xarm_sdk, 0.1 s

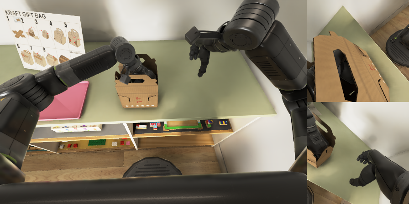R 431 -173 1053, 0 0 -100, 100 10 0, 70, tips 15 4 124, 21 89 125, 4 90 125, -12 90 121, -27 92 108. L 439 26 889, 1 23 -97, 2 97 23, 34, tips 15 -12 124, 15 -79 125, 6 -45 63, -10 -43 56, -22 -42 51. Base. Head -2 57. Camera 75 -4 1389, 52 -2 -85, -4 -100 0
right.set_servo_cartesian([430.9, -172.9, 1053.0, 180.0, -0.1, 95.5])
right.set_gripper_position(618)
right.move_thumb(15.2, 4.4, 124.4)
right.move_index(20.6, 88.8, 125.4)
right.move_middle(4.0, 89.7, 125.1)
right.move_ring(-12.0, 89.7, 121.4)
right.move_little(-27.4, 92.0, 108.2)
left.set_servo_cartesian([439.4, 26.0, 889.1, 166.9, 0.1, 178.8])
left.set_gripper_position(304)
left.move_thumb(15.1, -12.4, 124.0)
left.move_index(15.3, -79.0, 125.3)
left.move_middle(6.3, -44.6, 63.0)
left.move_ring(-10.0, -43.2, 55.5)
left.move_little(-21.9, -41.9, 50.7)
base.move(0.0, 0.0, 0.0)
head.move(-2.3, 56.9)

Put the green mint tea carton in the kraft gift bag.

right.set_servo_cartesian([431.0, -172.7, 1053.0, 180.0, 0.0, 95.5])
right.set_gripper_position(621)
right.move_thumb(14.5, 4.8, 124.4)
right.move_index(20.6, 88.4, 125.4)
right.move_middle(3.9, 90.3, 125.1)
right.move_ring(-12.1, 89.5, 121.4)
left.set_servo_cartesian([439.4, 25.9, 889.2, 166.9, 0.1, 178.8])
left.set_gripper_position(320)
left.move_thumb(15.1, -10.4, 124.0)
left.move_index(15.2, -79.3, 125.4)
left.move_middle(6.3, -44.4, 63.4)
left.move_ring(-9.9, -42.7, 55.8)
left.move_little(-21.5, -41.8, 51.2)
base.move(0.1, 0.1, 0.0)
